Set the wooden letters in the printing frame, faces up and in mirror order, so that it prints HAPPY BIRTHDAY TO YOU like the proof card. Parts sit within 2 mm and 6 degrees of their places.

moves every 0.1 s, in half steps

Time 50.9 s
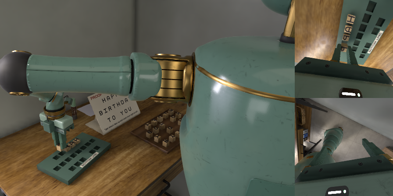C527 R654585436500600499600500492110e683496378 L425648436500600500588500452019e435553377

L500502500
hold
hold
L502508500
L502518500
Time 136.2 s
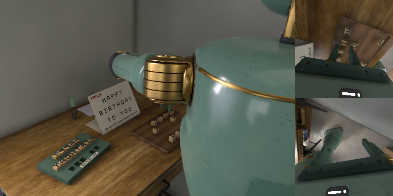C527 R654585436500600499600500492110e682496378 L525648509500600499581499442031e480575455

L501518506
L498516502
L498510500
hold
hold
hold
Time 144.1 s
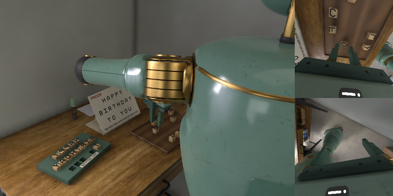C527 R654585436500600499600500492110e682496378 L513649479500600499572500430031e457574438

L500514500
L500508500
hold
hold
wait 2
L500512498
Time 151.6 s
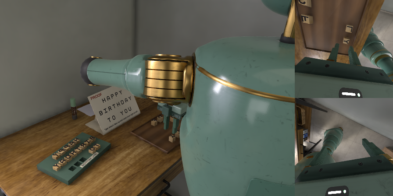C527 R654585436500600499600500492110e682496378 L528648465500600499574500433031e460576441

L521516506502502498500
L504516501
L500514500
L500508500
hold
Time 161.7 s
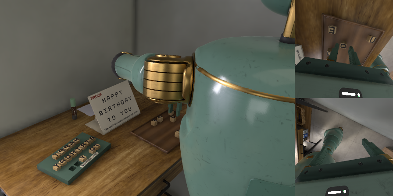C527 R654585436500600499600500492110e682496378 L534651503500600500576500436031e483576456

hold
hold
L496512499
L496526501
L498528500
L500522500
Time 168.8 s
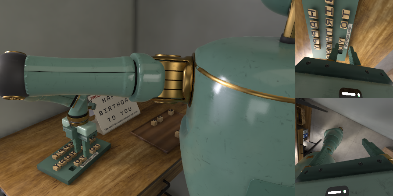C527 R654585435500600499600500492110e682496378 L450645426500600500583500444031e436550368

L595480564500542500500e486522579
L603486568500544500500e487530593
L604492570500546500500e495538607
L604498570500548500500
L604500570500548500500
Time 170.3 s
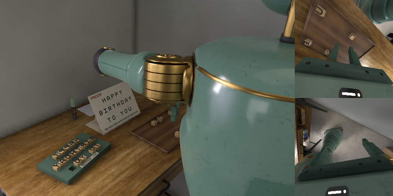C527 R654585436500600499600500492110e682496378 L534644483500600499468499405031e472571451

L601514567502546500500
L590516559502540498500
L572516547502532498500
L543518531502520498500
L517518516502508498500
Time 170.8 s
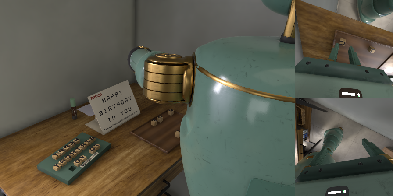C527 R654585436500600499600500492110e682496378 L556648496499600499439499421031e497572461

L501518504
L498516502
L498510500500500500500
hold
hold
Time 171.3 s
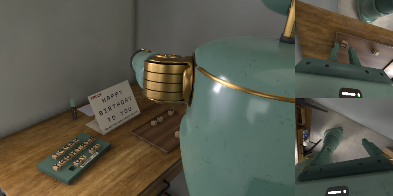C527 R654585436500600499600500492110e682496378 L557651497500600500438500422031e498574461

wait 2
L500498500
L502506500
L502518498
L503526496
L502524498
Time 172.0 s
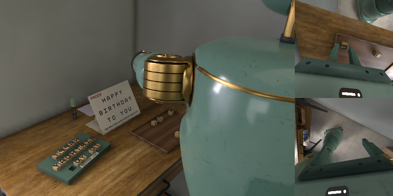C527 R654585436500600499600500492110e682496378 L557654497500600500438500422031e499576460

L500518500
hold
L500500500500500498469
hold
L498500498500500500500
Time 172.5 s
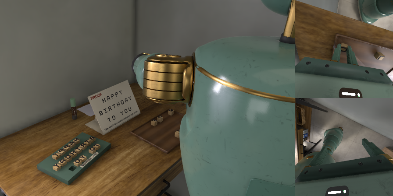C527 R654585436500600499600500492110e682496378 L557657497500600500438500422019e499578460

hold
hold
hold
L500478500
L498456498
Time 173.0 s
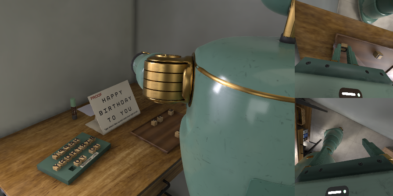C527 R654585436500600499600500492110e682496378 L557654497500600500438500422019e499577460

L489450492500496500500
L477456483500490500500
L450462465500478500500
L423466448500468500500
L407476434498462500500
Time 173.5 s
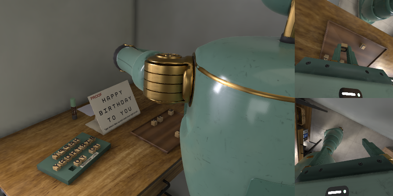C527 R654585436500600499600500492110e682496378 L544643488501600501454501411019e484570458

L402486431498458500500e395500446
L400496429498458502500
L400500429498458502500
L400502429498456502500
L400502431498456500500
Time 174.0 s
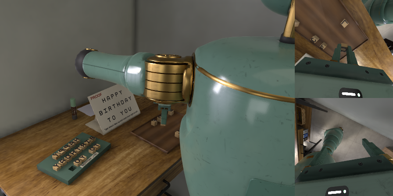C527 R654585436500600499600500492110e682496378 L518642470500600501492501400019e457569440

L400502431498458500500
L400502429498458500500
L400500429498456502500
L402500431498458502500
L402502431498458500500
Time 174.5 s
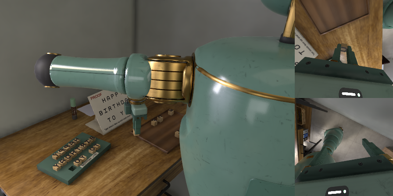C527 R654585436500600499600500492110e682496378 L493642453500600500527500404019e438564411

L400502431500456500500
L400502429500458500500
L402502429498458500500
L404504432498458500500e503462393
L403506434500458502500e511468396
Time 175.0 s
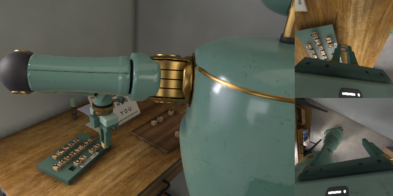C527 R654585436500600499600500492110e682496378 L464642433501600500566500424019e434553379

L401510433500458502500e517472407
L403512434500458500500e520476420
L416512442500464500500e518484438
L434512454498472500500
L459512471498482500500
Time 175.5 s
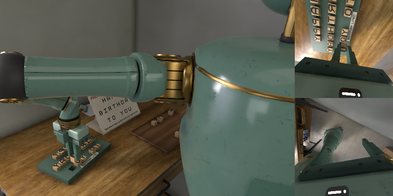C527 R654585436500600499600500492110e682496378 L441646418501600500586499450019e439548360

L480512486500492502500
L495514497
L500514500
L500508500500500500500
hold
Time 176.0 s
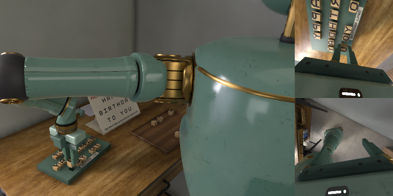C527 R654585436500600499600500492110e682496378 L440649417500600500587500451019e439548360

hold
L502508500
L502518500
L500520502
L500516500
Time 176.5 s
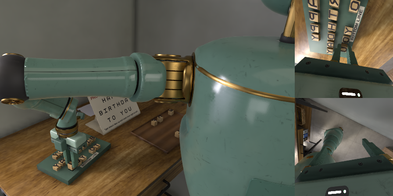C527 R654585436500600499600500492110e682496378 L440652417500600500587500451019e438550362

L500512500
L500512498
hold
hold
hold
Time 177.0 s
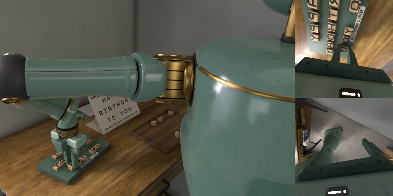C527 R654585436500600499600500492110e682496378 L440652417499600500587501451019e438550363

L500502498
L500494498
hold
hold
L502500500
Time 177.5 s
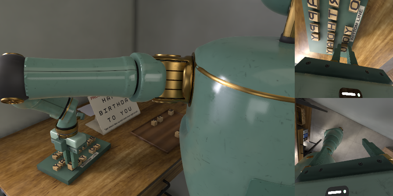C527 R654585436500600499600500492110e682496378 L440652417500600500587500451019e438549362

L500504500
L500510500
L500512500e499512504
hold
hold
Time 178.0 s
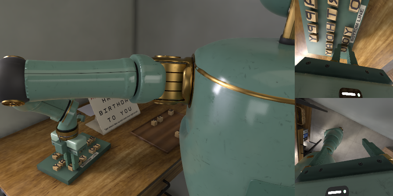C527 R654585436500600499600500492110e682497378 L440654417500600500587500451019e438551363

hold
L500500500
hold
L500504500
L500508500500500500514
L500508500500500500512
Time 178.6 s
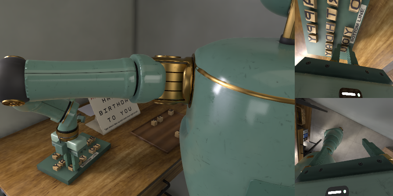C527 R654585436500600499600500492110e682497378 L440655417500600500587500451032e437551363

hold
hold
L500498500
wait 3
L500476498
L500450500
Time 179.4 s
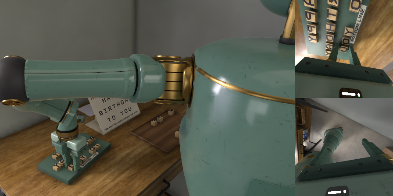C527 R654585436500600499600500492110e682497378 L440653417500600500587500451031e438550363

L501432504
L504426511500500500540e511480474
L507426528500500500540e506486491
L510428543500500500540e498492508
L512436551498500500519
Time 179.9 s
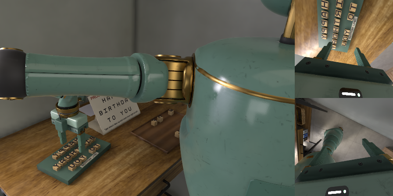C527 R654585436500600499600500492110e682496378 L442634422500600500587500452071e440545358

L511442555
L511452549
L511462539
L507474524
L502484511
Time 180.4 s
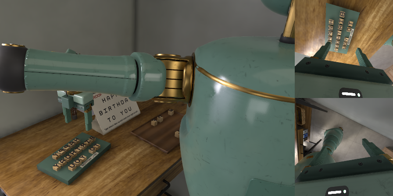C527 R654585436500600499600500492110e682496378 L444623434500600500587500452080e437545365

hold
L500498500
hold
hold
hold
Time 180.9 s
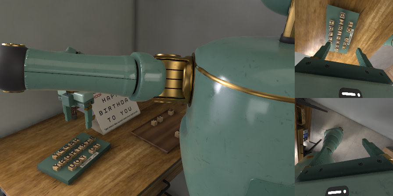C527 R654585436500600499600500492110e682496378 L444622434500600500588500452080e437545365

hold
hold
hold
hold
hold
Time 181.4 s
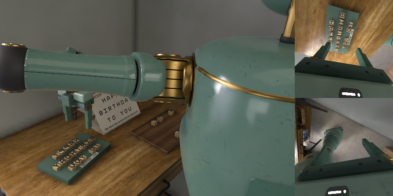C527 R654585436500600499600500492110e682496378 L444622434500600500588500452080e437545365

done
